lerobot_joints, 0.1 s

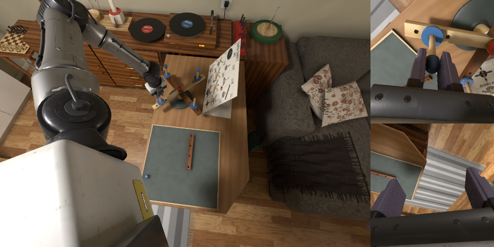R joints 89 46 -81 98 90 -98 52, 546 -252 513, 0 0 -100, 0 -100 0, 94. L joints 59 92 -112 109 67 -40 -49, 239 545 195, 1 0 -100, 97 23 1, 21. Torso joints 543. Base. Head 66 68. Camera 183 52 907, 16 35 -92, 91 -41 0
{"right_j1.pos": 89.1, "right_j2.pos": 46.4, "right_j3.pos": -81.3, "right_j4.pos": 98.0, "right_j5.pos": 90.4, "right_j6.pos": -98.0, "right_j7.pos": 51.6, "right_grip.pos": 100, "left_j1.pos": 58.7, "left_j2.pos": 92.5, "left_j3.pos": -111.9, "left_j4.pos": 109.3, "left_j5.pos": 67.5, "left_j6.pos": -40.1, "left_j7.pos": -49.4, "left_grip.pos": 22, "t1.pos": 542.8, "forward.pos": 0.0, "left.pos": 0.0, "turn_left.pos": 0.0, "pan.pos": 65.9, "tilt.pos": 67.7}

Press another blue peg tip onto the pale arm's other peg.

{"right_j1.pos": 89.1, "right_j2.pos": 46.4, "right_j3.pos": -81.3, "right_j4.pos": 98.0, "right_j5.pos": 90.4, "right_j6.pos": -98.0, "right_j7.pos": 51.6, "right_grip.pos": 100, "left_j1.pos": 58.7, "left_j2.pos": 92.5, "left_j3.pos": -111.9, "left_j4.pos": 109.3, "left_j5.pos": 67.5, "left_j6.pos": -40.1, "left_j7.pos": -49.5, "left_grip.pos": 36, "t1.pos": 542.8, "forward.pos": 0.0, "left.pos": 0.0, "turn_left.pos": 0.0, "pan.pos": 65.8, "tilt.pos": 67.7}
